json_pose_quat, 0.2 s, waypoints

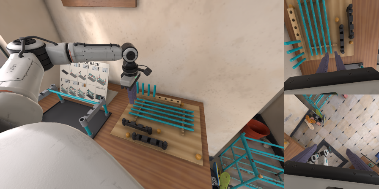R 300 -420 266, 0 0 -100, -57 -82 0, 128. L 448 382 162, 3 1 -100, -93 -36 -3, 25. Base. Head 40 40. Camera 135 55 574, 59 49 -64, 64 -77 0
{"right": {"position": [0.300, -0.420, 0.266], "rotation": [0.001, -0.954, 0.299, -0.001], "gripper": 0.128}, "left": {"position": [0.448, 0.382, 0.162], "rotation": [0.014, -0.825, 0.565, -0.008], "gripper": 0.025}, "base": [0.000, 0.000, 0.000], "head": [0.699, 0.696]}

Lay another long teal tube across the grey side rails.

{"right": {"rotation": [0.002, -0.954, 0.299, -0.001]}, "left": {"position": [0.470, 0.343, 0.136], "rotation": [0.006, -0.823, 0.569, -0.006]}, "head": [0.696, 0.696]}
